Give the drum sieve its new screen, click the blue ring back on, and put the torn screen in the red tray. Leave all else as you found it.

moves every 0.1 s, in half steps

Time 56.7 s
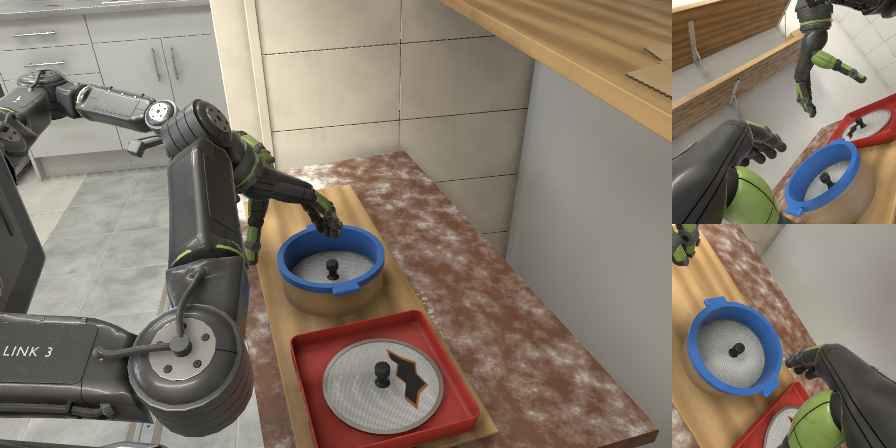C533 R477609409506599490580501560096t515485622i521608623m504609624r487610620l472607600e464587326 L453613459553577464437564544083t515502624i521404626m504404625r487404622l472405606e344584515

done
